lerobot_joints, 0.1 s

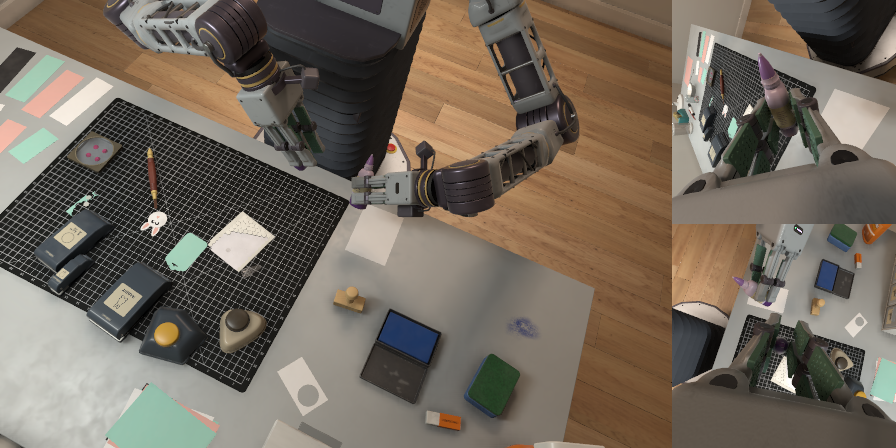R joints 67 11 -52 95 77 -93 161, 521 135 257, -1 51 -86, 100 2 0, 20. L joints 14 49 -5 113 99 -98 73, 459 244 132, -12 -70 -71, -65 60 -48, 26. Torso joints 251. Camera 1008 352 929, -49 -14 -86, -42 90 9
{"right_j1.pos": 66.6, "right_j2.pos": 10.8, "right_j3.pos": -52.2, "right_j4.pos": 95.0, "right_j5.pos": 77.0, "right_j6.pos": -93.3, "right_j7.pos": 161.4, "right_grip.pos": 18, "left_j1.pos": 13.6, "left_j2.pos": 48.7, "left_j3.pos": -5.3, "left_j4.pos": 112.6, "left_j5.pos": 98.9, "left_j6.pos": -98.4, "left_j7.pos": 72.7, "left_grip.pos": 23, "t1.pos": 251.1}

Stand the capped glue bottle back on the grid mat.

{"right_j1.pos": 66.6, "right_j2.pos": 10.8, "right_j3.pos": -52.2, "right_j4.pos": 95.0, "right_j5.pos": 77.0, "right_j6.pos": -93.3, "right_j7.pos": 161.4, "right_grip.pos": 0, "left_j1.pos": 13.6, "left_j2.pos": 47.3, "left_j3.pos": -4.9, "left_j4.pos": 110.7, "left_j5.pos": 101.3, "left_j6.pos": -97.1, "left_j7.pos": 80.4, "left_grip.pos": 15, "t1.pos": 251.1}
